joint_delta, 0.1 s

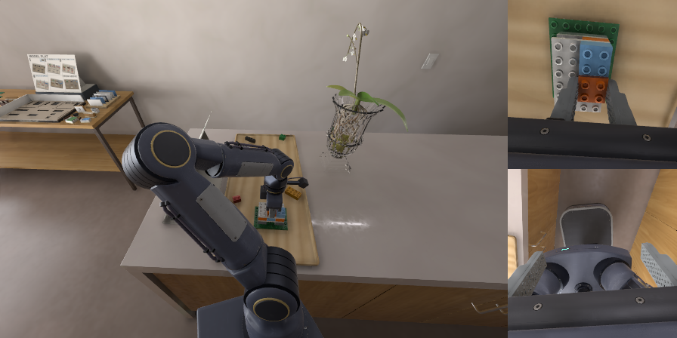R joints -41 18 1 60 -17 115 36, 368 -77 446, 0 0 -100, 0 -100 0, 110. L joints -19 -30 -64 128 -49 60 -40, 150 454 87, -1 0 -100, -31 -95 0, 30. Torso joints 581. Base. Head 76 44. Camera -9 81 679, 17 70 -70, 97 -24 0

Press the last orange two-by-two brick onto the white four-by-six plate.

R500501500498500501500500 L478507464506488477506471 B500500500
